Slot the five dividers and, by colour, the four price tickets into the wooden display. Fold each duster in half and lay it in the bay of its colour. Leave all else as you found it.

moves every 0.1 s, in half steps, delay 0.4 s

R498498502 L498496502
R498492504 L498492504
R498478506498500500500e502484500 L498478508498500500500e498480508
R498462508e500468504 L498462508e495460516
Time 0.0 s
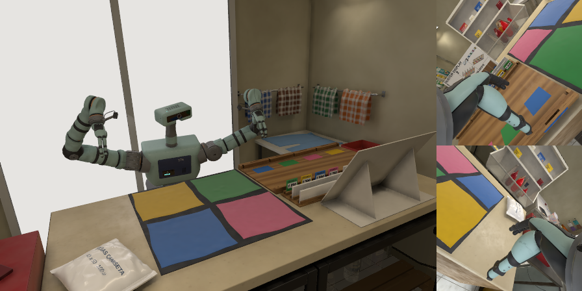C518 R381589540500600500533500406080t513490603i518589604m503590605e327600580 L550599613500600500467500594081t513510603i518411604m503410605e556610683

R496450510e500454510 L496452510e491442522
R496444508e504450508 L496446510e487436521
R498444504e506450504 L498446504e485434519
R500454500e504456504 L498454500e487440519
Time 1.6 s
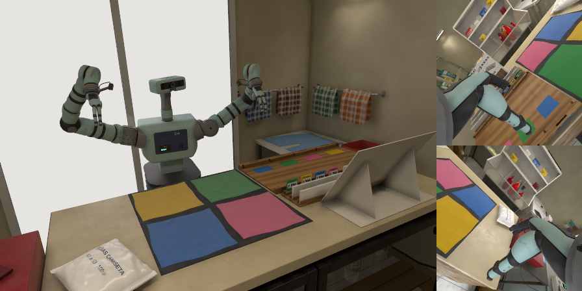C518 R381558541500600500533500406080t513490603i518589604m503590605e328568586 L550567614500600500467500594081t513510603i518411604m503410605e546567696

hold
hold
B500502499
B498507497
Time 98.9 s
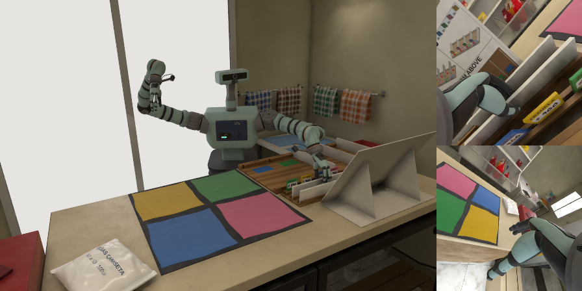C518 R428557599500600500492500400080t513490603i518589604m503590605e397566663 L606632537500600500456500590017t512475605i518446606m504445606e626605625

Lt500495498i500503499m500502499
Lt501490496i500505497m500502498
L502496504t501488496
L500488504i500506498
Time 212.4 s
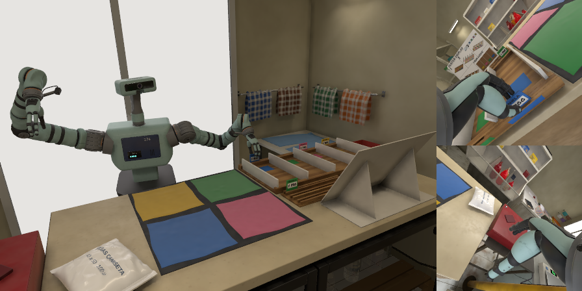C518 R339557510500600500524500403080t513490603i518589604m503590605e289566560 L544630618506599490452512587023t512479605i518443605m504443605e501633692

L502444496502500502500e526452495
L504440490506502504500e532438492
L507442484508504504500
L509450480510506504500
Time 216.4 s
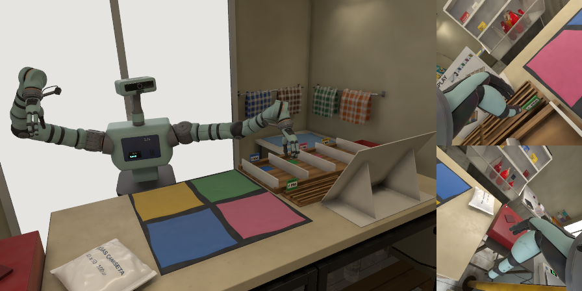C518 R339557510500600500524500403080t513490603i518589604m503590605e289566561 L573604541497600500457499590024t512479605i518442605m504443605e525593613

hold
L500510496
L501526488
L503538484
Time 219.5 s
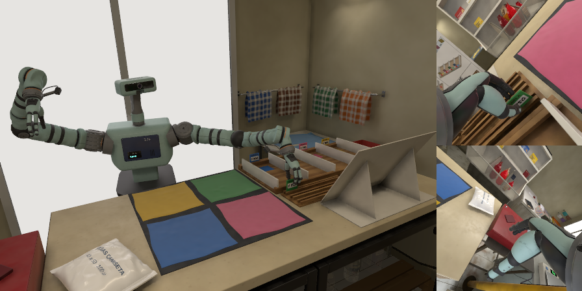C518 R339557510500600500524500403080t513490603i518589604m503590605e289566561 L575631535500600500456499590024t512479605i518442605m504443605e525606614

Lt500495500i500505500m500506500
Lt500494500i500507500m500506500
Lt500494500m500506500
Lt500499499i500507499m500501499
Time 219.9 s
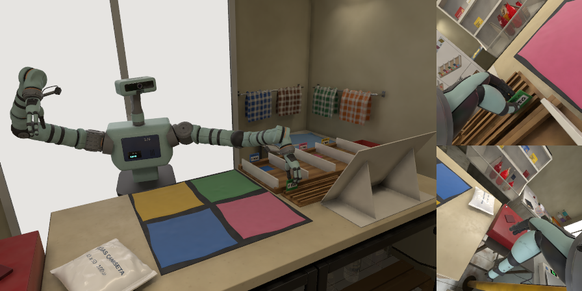C518 R339557510500600500524500403080t513490603i518589604m503590605e289566561 L575631535500600500456499590012t512472605i518447605m504449606e525606614

Lt501495498i500503499m500503498
Lt501491497i500503498
hold
hold
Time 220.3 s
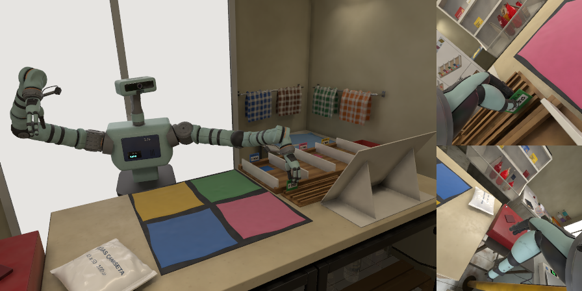C518 R339557510500600500524500403080t513490603i518589604m503590605e289566561 L575631535500600500457500590001t512468606i518453606m504454607e525606613

L498486504t500493498
L498476504
L496468502
L496464502
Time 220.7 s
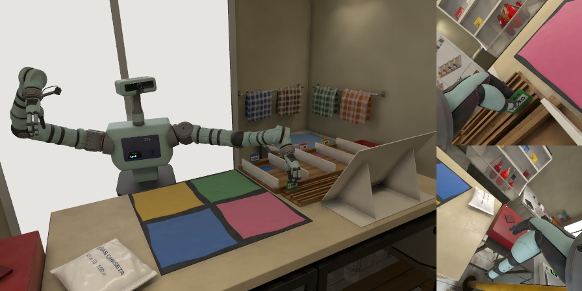C518 R339557510500600500524500403080t513490603i518589604m503590605e289566561 L575631535500600500457499590000t513467605i518454605m503455606e525606613

L498458506
L500456510
L499454518
L497456524
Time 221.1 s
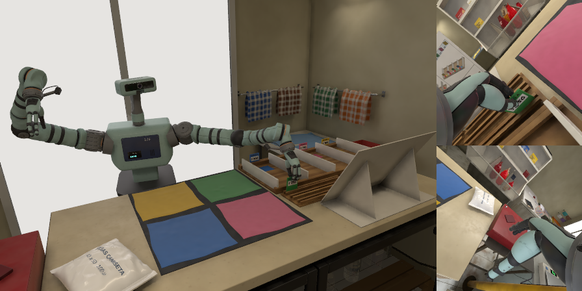C518 R339557510500600500524500403080t513490603i518589604m503590605e289566561 L575627535500600500457499590000t513467605i518454605m503454606e525604613

L497462526
L499468528
L499474524
L499478520
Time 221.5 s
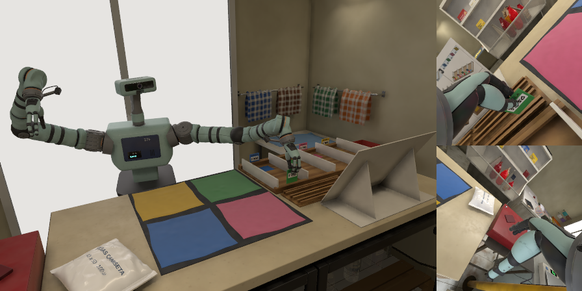C518 R339557510500600500524500403080t513490603i518589604m503590605e289566561 L575618537500600500456499590000t513467605i518454605m503454606e525600613

L497486512
hold
hold
L499496516
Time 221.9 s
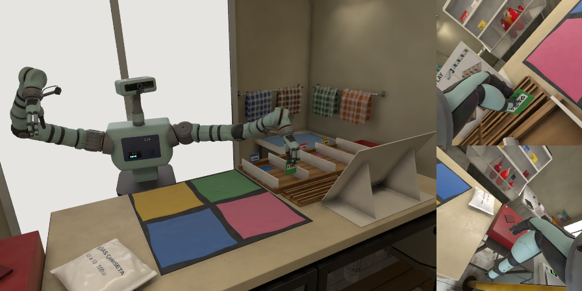C518 R339557510500600500524500403080t513490603i518589604m503590605e289566561 L575612542500600500456500590000t513467605i518454605m503454606e526597617

L501496532500500498500
L500496538500502498500
L500496540
L502496542e504492544
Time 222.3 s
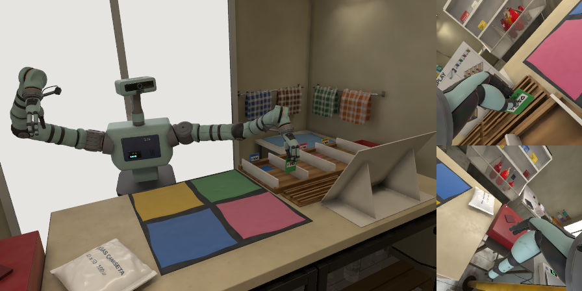C518 R339557510500600500524500403080t513490603i518589604m503590605e289566561 L575610543500600500456500590000t513467605i518454605m503454606e526596617

L502496544500502498500m500504498
L502496548
L503496554
L503496560500502498500
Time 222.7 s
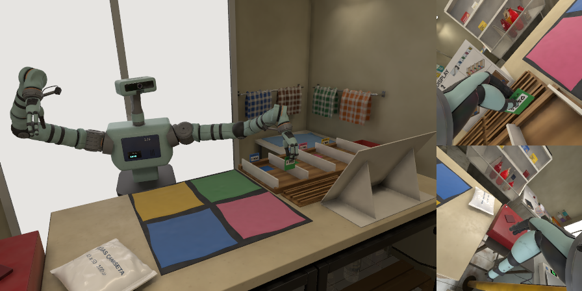C518 R339557510500600500524500403080t513490603i518589604m503590605e289566561 L576610551501600500457500590000t513467605i518454605m503454606e528597626

L503496564
L501496568500502498500e493488560
L501496572
L502498576500502500500
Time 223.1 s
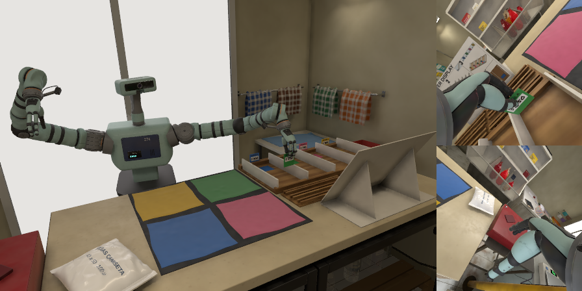C518 R339557510500600500524500403080t513490603i518589604m503590605e289565561 L577610561502600500458501591000t513467605i518454605m503455606e529593638

L504498580502502498500
L506500584
L506498586502500500500
L504498584
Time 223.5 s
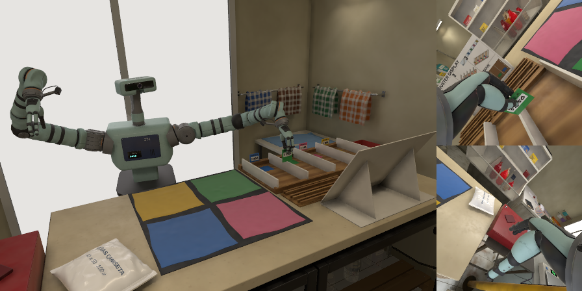C518 R338557510500600500524500403080t513490603i518589604m503590605e289566561 L578609575504600500460502591000t513467605i518454605m503455606e527592652

L504500584502500500500
L504500584
L504500584
L504504586
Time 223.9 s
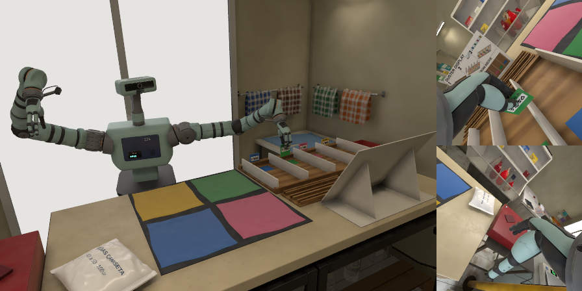C518 R339557510500600500524500403080t513490603i518589604m503590605e289566561 L579609593506600499461503592000t513467605i518454605m503455606e526602661

L504508586
L504510582502500500500
L503512572
L501512556
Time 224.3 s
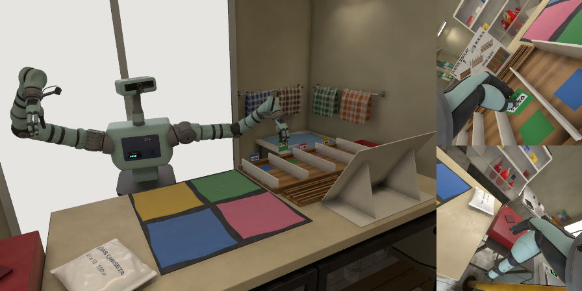C518 R339557510500600500524500403080t513490603i518589604m503590605e289566560 L580609611506600499461503592000t513467605i518454605m503455606e523608669

L502514542
L501516528
L499516516
L500522508
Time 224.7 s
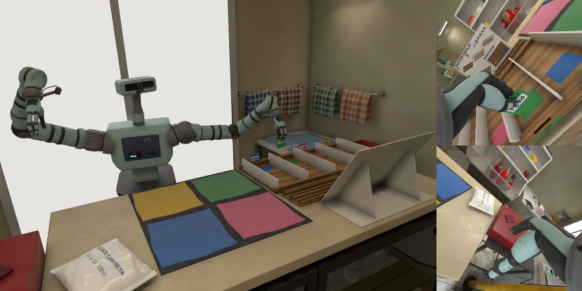C518 R339557510500600500524500403080t513490603i518589604m503590605e289566560 L581611628506600499461504592000t513467605i518454605m503455606e520612676

L500530506e496528496
L498534506
L498534504
L498518502
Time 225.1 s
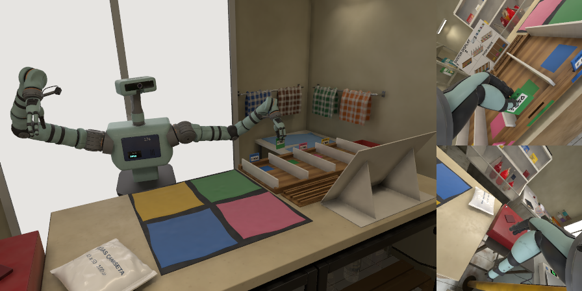C518 R339557510500600500524500403080t513490603i518589604m503590605e289566560 L582615635506600500461503592000t513467605i518454605m503455606e518615678

hold
hold
L498496502
hold
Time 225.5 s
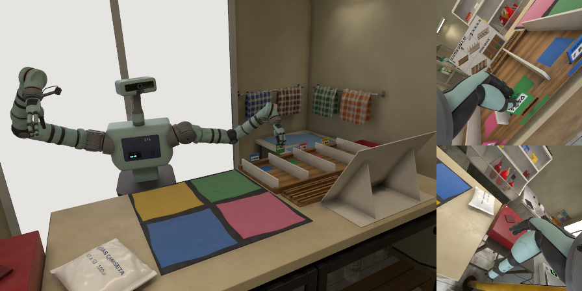C518 R339557510500600500524500403080t513490603i518589604m503590605e289566560 L582623635506600500461503592000t513467605i518454605m503455606e517621678

hold
L498498502500502500500
L496498502500502502500
L496498502500502502500
L498498504498502502500
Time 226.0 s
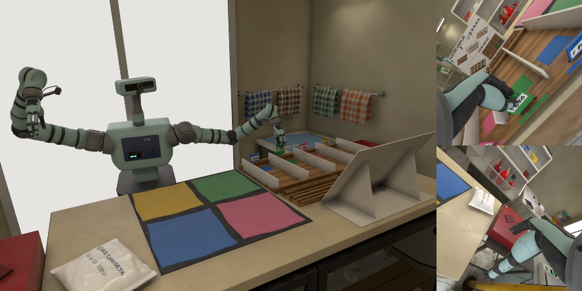C518 R339557510500600500524500403080t513490603i518589604m503590605e289566560 L582624635506600500461502592000t513467605i518454605m503455606e517622677

L498498504498502502500
L496498502500502502500
L496498502500502502500
hold
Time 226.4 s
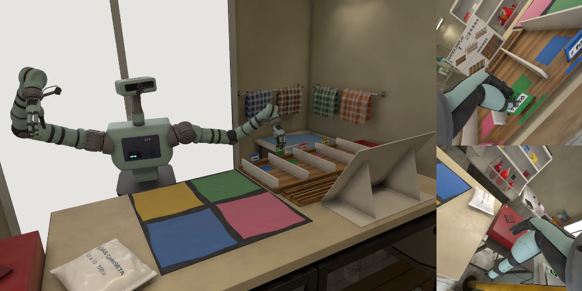C518 R339557510500600500524500403080t513490603i518589604m503590605e289566560 L582625635505600500463502593000t513467605i518454605m503455606e517622677

hold
hold
hold
L498494502
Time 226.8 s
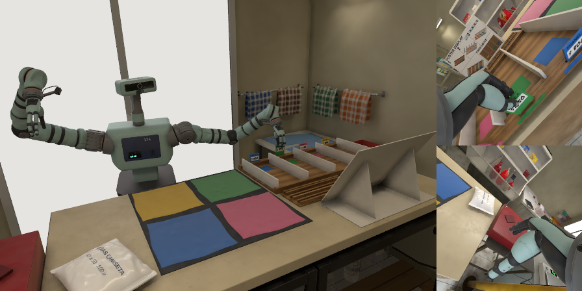C518 R339557510500600500524500403080t513490603i518589604m503590605e289566560 L582625636503600499464502593000t513467605i518454605m503455606e517621677

hold
hold
L496496502
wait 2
L498496502
L498498502
hold
L498498502
L498498502
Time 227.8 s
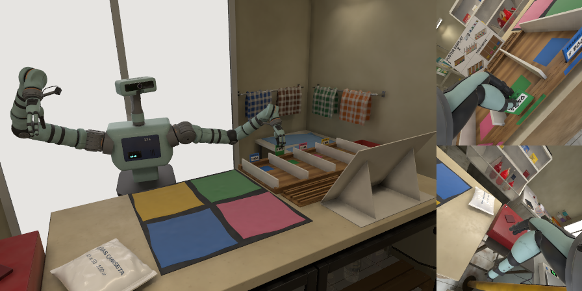C518 R339557510500600500524500403080t513490603i518589604m503590605e289566560 L582625636503600499464502593000t513467605i518454605m503455606e517621677

L498500502
L498500502
L496500502
hold
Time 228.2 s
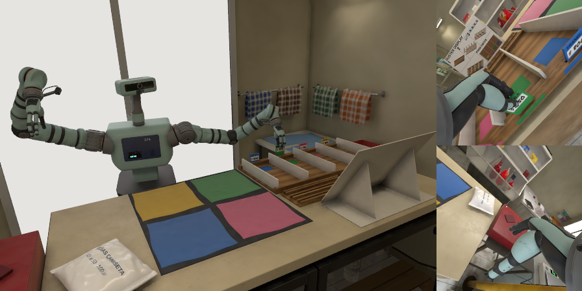C518 R339557510500600500524500403080t513490603i518589604m503590605e289566560 L582625636503600499464502593000t513467605i518454605m503455606e517621677

hold
hold
L498498502
L498500502
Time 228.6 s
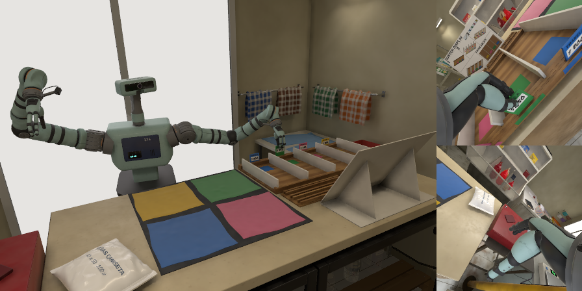C518 R339557510500600500524500403080t513490603i518589604m503590605e289566560 L582626635503600499464502593000t513467605i518454605m503455606e517622677

L498502502
L498504502
L498506504
L498508504
L498506502
L498504502
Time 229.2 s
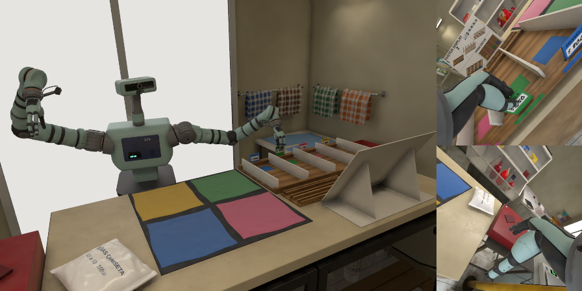C518 R339557510500600500524500403080t513490603i518589604m503590605e289566560 L582627635503600499464502593000t513467605i518454605m503455606e517623677

L498502502
L498500502
hold
hold
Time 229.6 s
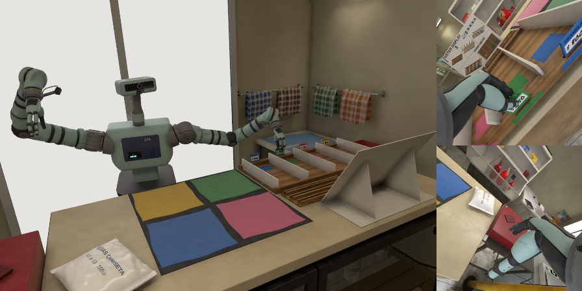C518 R339557510500600500524500403080t513490603i518589604m503590605e289566560 L582629636503600499464502593000t513467605i518454605m503455606e516624677

Lt500494498i500503499m500503499
Lt500498500i500501500m500501500
Lt500501500i500499500m500499500
Lt500501500i500499500m500499500
Lt500502500i500498500m500498500
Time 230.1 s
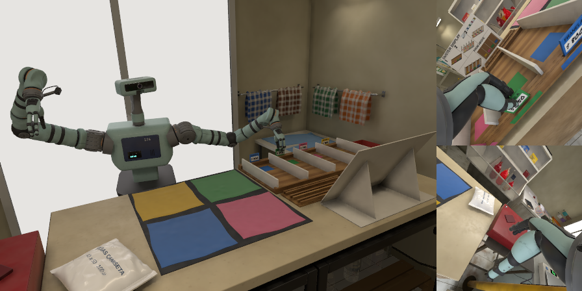C518 R339557510500600500524500403080t513490603i518589604m503590605e289566560 L582630636503600499464502593001t512468605i518453606m503454606e516625677

Lt500502500i500497500m500497500
Lt500506500i500494500m500494500
Lt500510500i500490500m500490500
Lt500508499i500493500m500492499
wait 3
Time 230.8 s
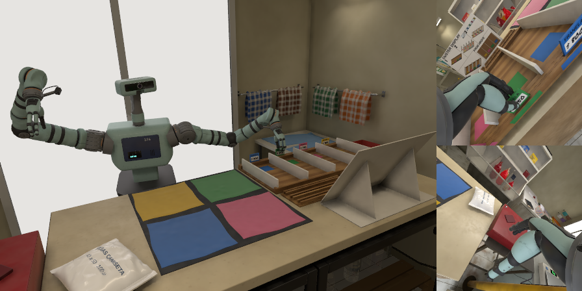C518 R339557510500600500524500403080t513490603i518589604m503590605e289566560 L582630636503600499464502593010t512472605i518448605m503449606e516625677

hold
hold
hold
R500498502500498500500
R506500502500492502500
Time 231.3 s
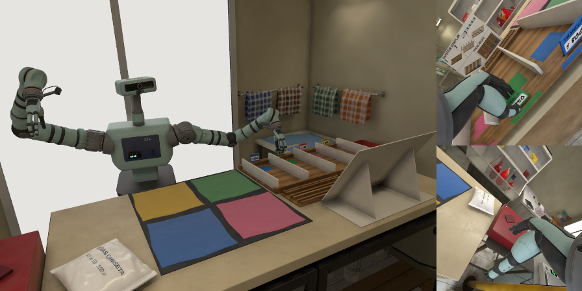C518 R339557510500600500524500403080t513490603i518589604m503590605e289566560 L582630636503600499464502593023t512478604i518443606m503443605e516625677

R514500503498484502500
R522502505498474504500e502500498
R530504505498466504500e502496500
R542504508496460504500e506500494
R551506512494452502500e508502490
R561508515492444500500e506506490
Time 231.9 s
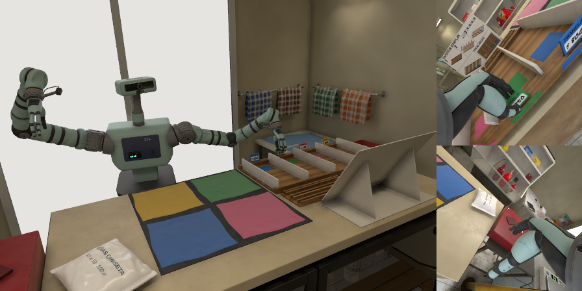C518 R341557510499600500530500405080t513490603i518589604m503590605e290566559 L582630636503600499464502593023t512478604i518443606m503443605e516625677

R571506521492438496500e511502488
R581504528490432490500e513502487
R588500536491430482500e513504487
R594494546491428476500e515504485
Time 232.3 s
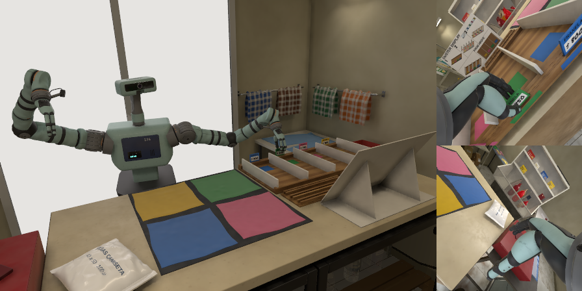C518 R350559511496600496558499419080t513490603i518589604m503590605e291566558 L582630636503600499464502593023t512478604i518443606m503443605e516625677

R599486557490428467500e515504485
R599476563492432458500e517502485
R595466569496438448500e519504483 L496496502
R589454568501446442500e519510481
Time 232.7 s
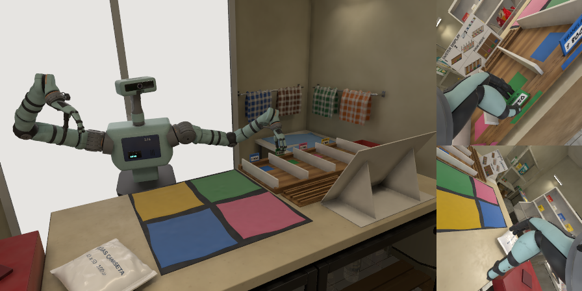C518 R369560517507599489590489457080t513490603i518589604m503590605e294566555 L582630636503600499464502593023t512478604i518443606m503443605e516625677

R581442562507458436500e521508481
R574432550513470433500e519508483
R567428533521484433500e523508481
R557432513529498439500e525510479
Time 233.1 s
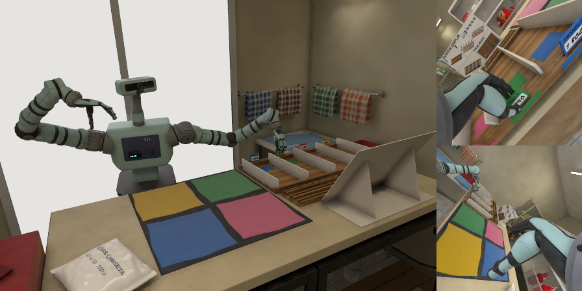C518 R392555531540592495592460507080t513489603i518589604m503590605e298566552 L582630636503600499464502593023t512478604i518443606m503443605e516625677

R551442488534512448500e525514479
R548456464538524456500e525512481
R543472442538534468500e527506483
R534484425535546482500
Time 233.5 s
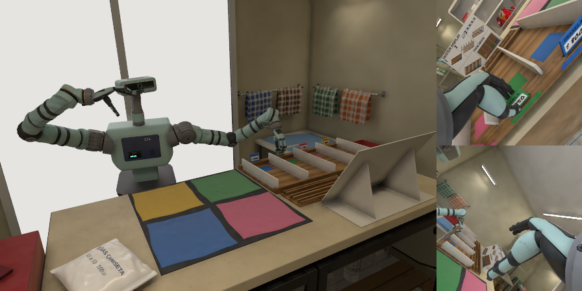C518 R411540542577563515560422520080t513489603i518589604m503590605e303566548 L582630636503600499464502593023t512478604i518443606m503443605e516625677

R520496417532554494500e523510485
R508510416528554507500e523508487
R503532428525550525500e523502489
R499552446522542539500e520500491
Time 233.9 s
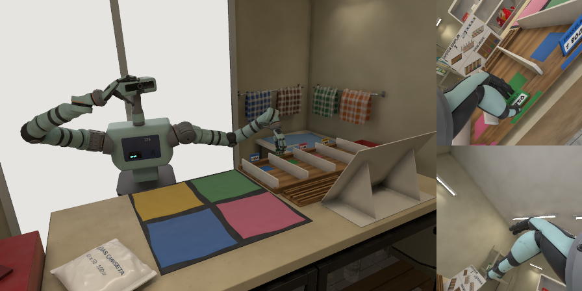C518 R423530535594531514532406489080t513489603i518589604m503590605e309567545 L582630636503600499464502593023t512478604i518443606m503443605e516625677

R496568468522530551500e520498493
R490582490519518559500e520500493
R485582511515504563500e518498495
R481576529513492563500e518498495
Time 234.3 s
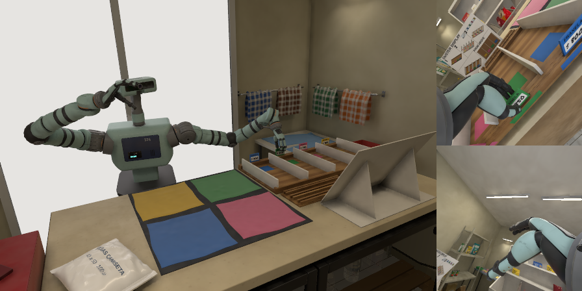C518 R427533516592537484527414458080t513489603i518589604m503590605e314568543 L582630636503600499464502593023t512478604i518443606m503443605e516625677

R478568543511482561500e520496495
R474560549509474556500e518494497
R472550551508468552500e516496497
R470540551504466546500e518500495
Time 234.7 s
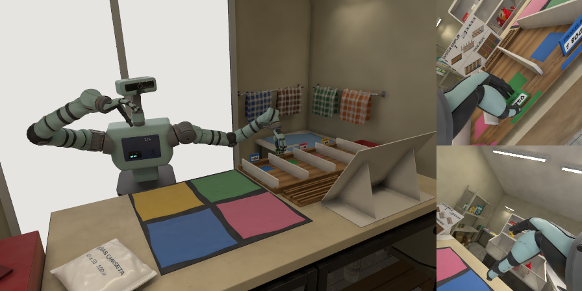C518 R425552512565573480552437442080t513489603i518589604m503590605e317568541 L582630636503600499464502593023t512478604i518443606m503443605e516625677

R470528547502466538500
R472520539503468532500
R474514533503472526500
R479510527503476520500e510502496
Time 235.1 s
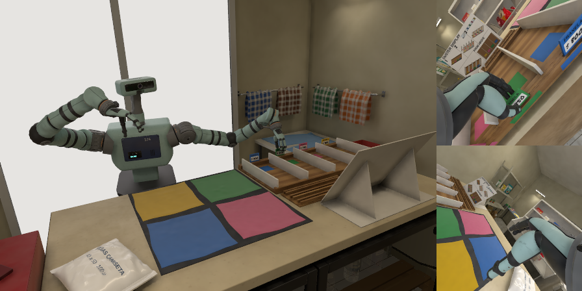C518 R418567522531595494583470452080t513489603i518589604m503590605e320568540 L582630636503600499464502593023t512478604i518443606m503443605e516625677

R483506519501482514500e510502496
R489502512500488508500e504502498
R494498508e504502498
hold
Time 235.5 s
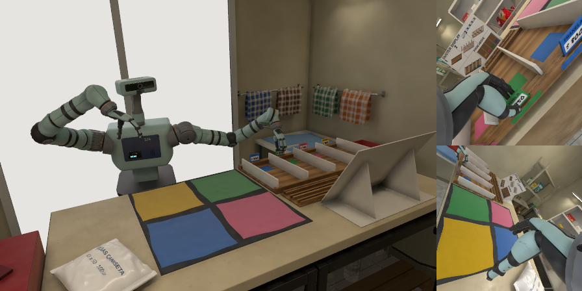C518 R412573531507600499596493474080t513489603i518589604m503590605e322567540 L582630636503600499464502593023t512478604i518443606m503443605e516625677

hold
hold
L498496502
R496498502
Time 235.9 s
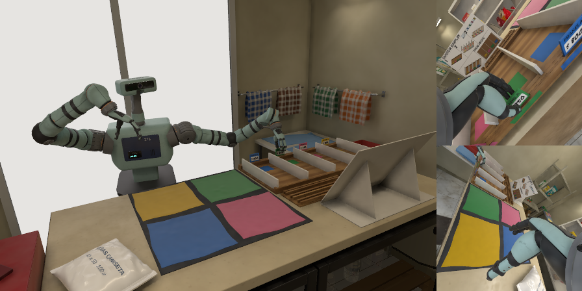C518 R410574534500600500599500484080t513489603i518589604m503590605e323568540 L582630636503600499464502593023t512478604i518443606m503443605e516625677

R494496504
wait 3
L498478502
L498458502
L496454502
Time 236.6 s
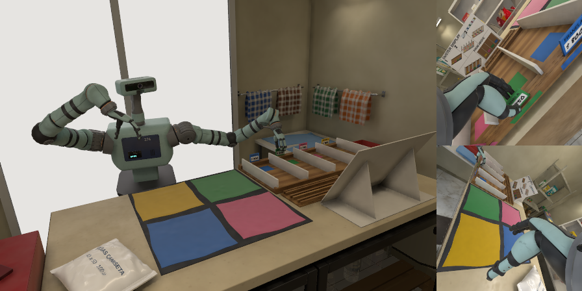C518 R409574534500600500599500484080t513489603i518589604m503590605e323568540 L582630636503600499464502593023t512478604i518443606m503443605e516625677

L496458500e510478492
L494462494500502500500e510480490
L493462484
L491464472502504502500
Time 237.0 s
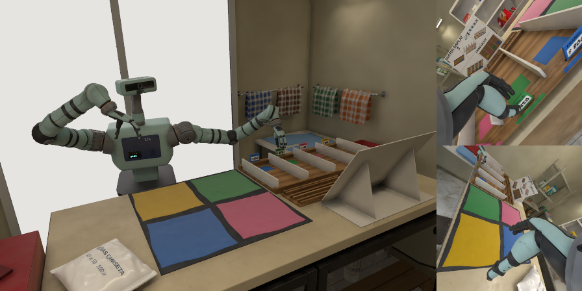C518 R409574534500600500599500484080t513489603i518589604m503590605e323568540 L582625636503600499464502593023t512478604i518443606m503443605e517622678

L486464459502506504500
L482468451500506504500
L480474447500506502500
L480482447500508500500
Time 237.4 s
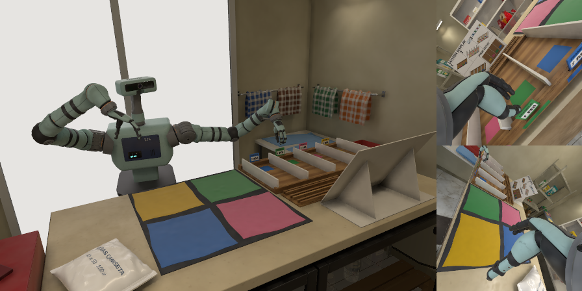C518 R409574534500600500599500484080t513489603i518589604m503590605e323568540 L581617633503600499465502594023t512478604i518443606m503443605e519616677

L478488449500510500500t500502500i500498500m500498500
L475490445498510500500
L471492441498512500500t500503500i500498500m500498500
L469492434498516500500t500504500i500497500m500497500
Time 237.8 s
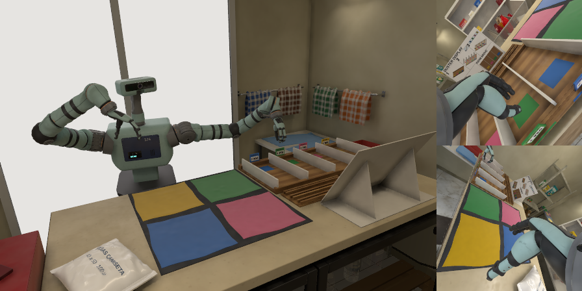C518 R409574534500600500599500484080t513489603i518589604m503590605e323568540 L578612622500600500470500595023t512478604i518443606m503443605e521610673

L467492430498518500500t500503500
L461490426498518500500t500505500i500495500m500495500
L458492422498520500500t500502500i500498500m500498500
L456492420498522500500t500506500i500494500m500494500
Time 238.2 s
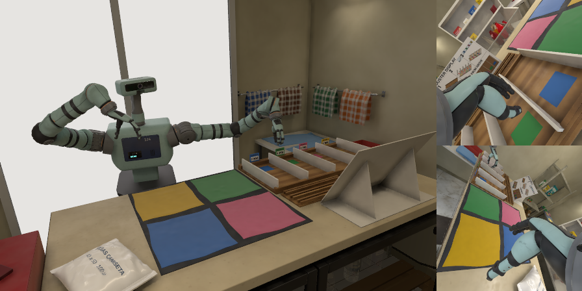C518 R409574534500600500599500484080t513489603i518589604m503590605e323568540 L573610608500600500478500598027t512481604i518441606m503441605e523608670

L452492420498524500500t500502500i500498500m501498500
L446494421498526500500t501506500i500494500m501494500
L445494429498524500500m500496500e506474464
L466494458498514500500e503488476
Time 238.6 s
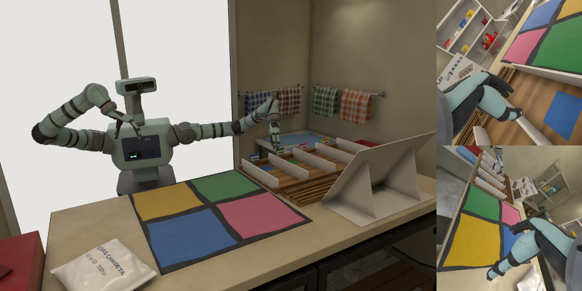C518 R409574534500600500599500484080t513489603i518589604m503590605e323568540 L565610591500600500493500600035t512485604i518437606m503437605e525603663

L487496487t500502500
hold
hold
R500502504500498500500t500501500i500499500 L469496473498512500500t500501500m500499500
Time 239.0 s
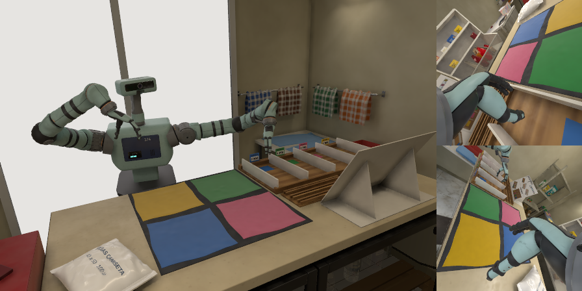C518 R409574534500600500599500484080t513489603i518589604m503590605e323567540 L555609574500600501510499599047t513490604i518431606m504431605e527596655

R502508504500496500500i500499500 L439496441500522500500
R502512504500496500500t500506501i500497501m500497500 L425494430500526500500
R502514506500496500500t500501500i500499500m500498500 L423494430498526500500e500466456
R504514508500496500500 L423496434498526500500
